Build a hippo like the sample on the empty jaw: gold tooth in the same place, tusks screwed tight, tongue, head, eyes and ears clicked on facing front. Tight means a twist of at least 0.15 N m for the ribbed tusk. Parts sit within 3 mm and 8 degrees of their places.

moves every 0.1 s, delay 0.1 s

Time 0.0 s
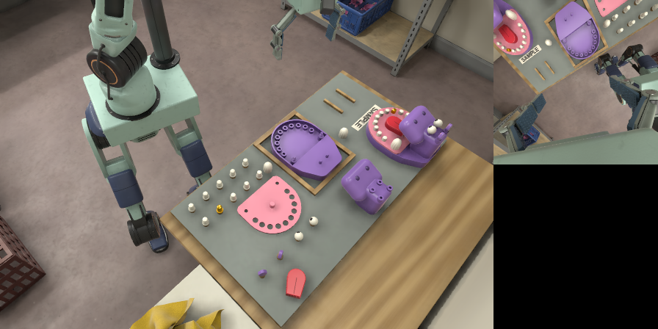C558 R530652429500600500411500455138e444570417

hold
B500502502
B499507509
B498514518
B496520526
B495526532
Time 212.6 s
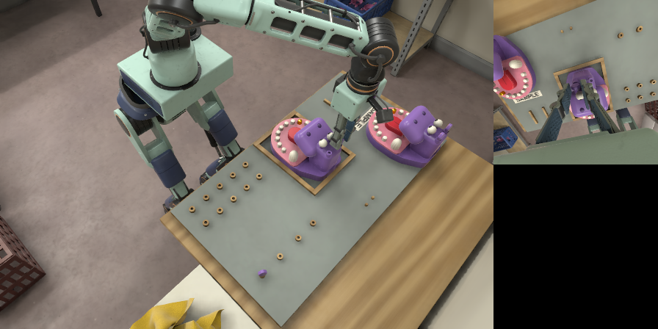C558 R552680381500600500425500433025e467591391

R486484478500504500500e485498497
R476495464500506500500e481499494
R471505456500509500500e479502492
R471511456500509500508e481505490
R472514456500509500500e483507489
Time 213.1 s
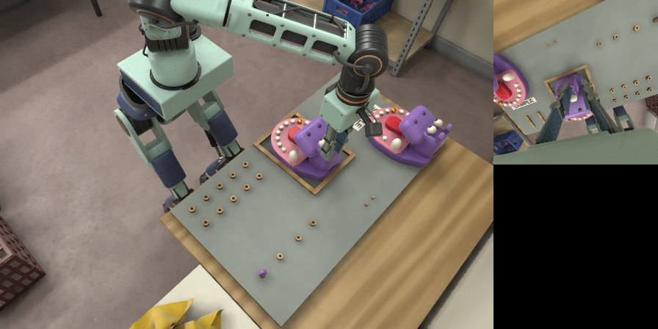C558 R542675368500600500419500441025e459590390

R471515455500509500500e484508489
R471516456500508500500e486510488
R471516455500508500500e487511488
R472516456499509500500e489512488
R472515456499509500500e489514488
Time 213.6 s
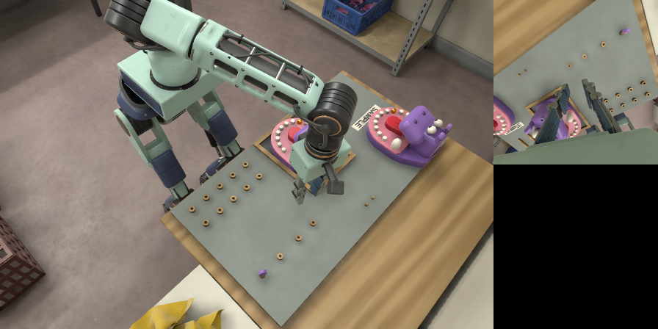C558 R526683344500600501411501455033e450595383

R472515457499509500500e491515487
R471516457499509501500e492516487
R471516456499509500500
R472516457500508500500
R476515464500507500500
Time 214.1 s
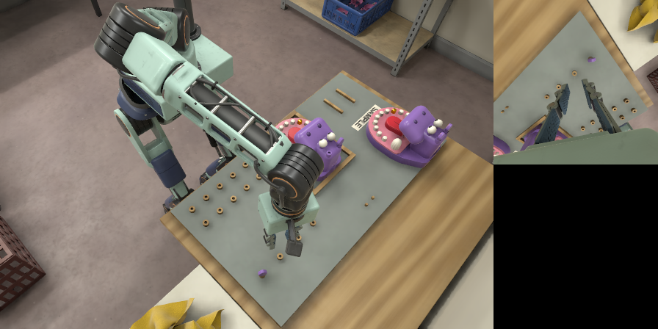C558 R510692320500600501404500470033e445604376

R483513473499505500500
R491509486
R497505495499501500500
R500503500
hold
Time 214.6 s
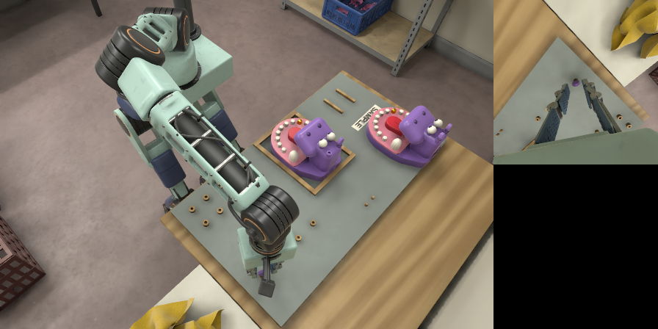C558 R502698308500600501402501478033e445611372

hold
hold
hold
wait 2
R500506500500499501500
R500512500500498501500
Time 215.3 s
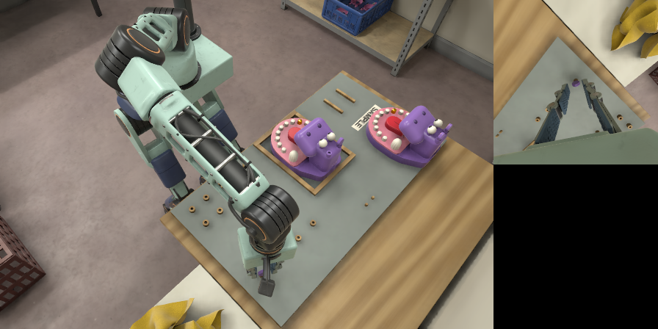C558 R502698308500600500402500478033e445610372

R500514500500498500500e497507496
R499510501500498500500
R499506501
hold
hold
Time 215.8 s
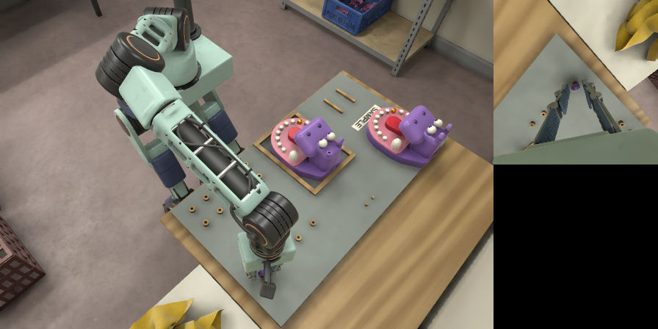C558 R502704308499600500403500475033e444613371

R500499500500500500479
hold
hold
hold
hold
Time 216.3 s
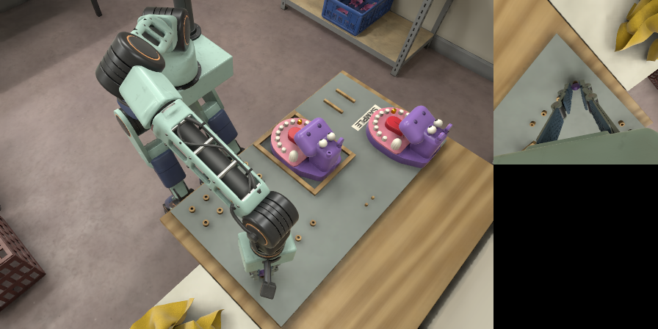C558 R502703308499600500403500475020e444613371

hold
R500499500
R501490500
R502479503500499500500
R509474516500497500500
R518474529500494500500
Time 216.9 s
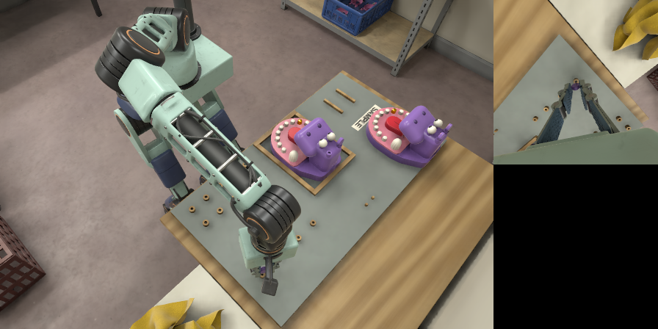C558 R503698310500600500403500474019e445611372

R524478538500492500500e501480514
R527481543501491500500e502482513
R526482544501491500500e505482514
R527482543501491500500e507483514
R527482544501492500500e509485513
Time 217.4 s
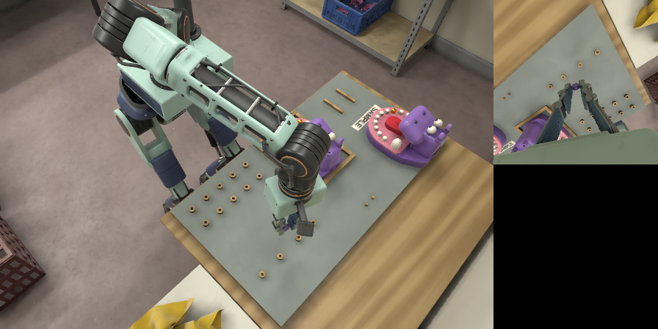C558 R517686331500600499409500459019e446599380

R527482543501492500500e510486513
R527482544501491500500e511487513
R527482543501491500500e512489512
R527482543501491500500e512490512
R527482544500491500500e514491512
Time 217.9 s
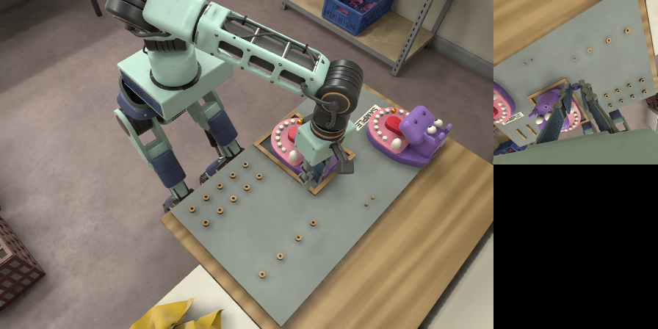C558 R532676354500600500417500445019e451591387

R527485544500491500500e515493511
R526489541501492500500e516495509
R517504528501495500500e512500502
R509517514501497500500
R503517504
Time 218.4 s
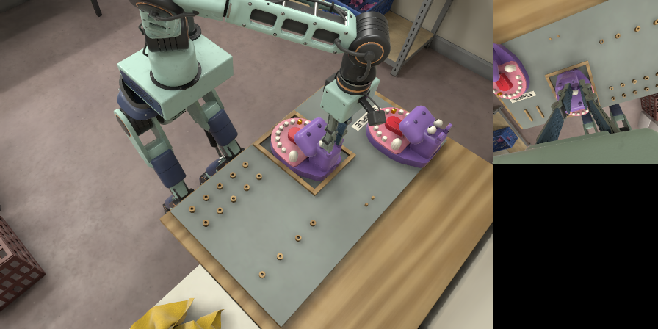C558 R544673374499600500425499434019e459588392

R501508501
hold
hold
R500501500
R500501500
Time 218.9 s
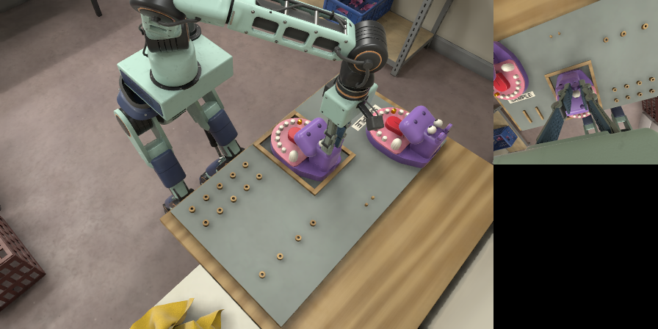C558 R544676375500600501425500434019e460589391

hold
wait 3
R500502501
R501504501
R501505500
R500505500
